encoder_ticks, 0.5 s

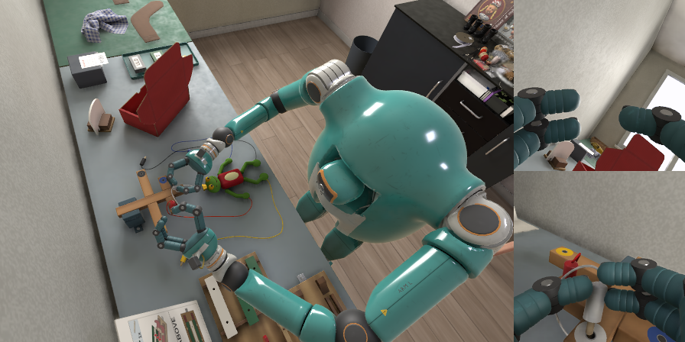R joints -2 38 0 116 -114 13 -135, 494 -293 108, 93 37 -8, 37 -88 29, 5, tips 0 -14 130, 12 7 129, -12 11 131. L joints 77 24 -84 72 -108 -49 -51, 552 -163 243, 34 -81 47, -83 -3 55, 26, tips 0 23 129, 12 -21 131, -12 -21 130. Torso joints 468. Base. Camera 569 133 865, -36 -39 -84, -83 54 11
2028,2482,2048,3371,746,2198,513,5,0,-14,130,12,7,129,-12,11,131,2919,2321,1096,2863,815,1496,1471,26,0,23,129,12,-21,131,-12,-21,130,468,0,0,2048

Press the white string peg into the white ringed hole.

2001,2530,2020,3370,796,2134,492,0,0,-10,128,12,7,129,-12,6,129,2919,2321,1096,2862,814,1495,1471,26,0,22,129,12,-21,131,-12,-20,130,468,0,0,2048
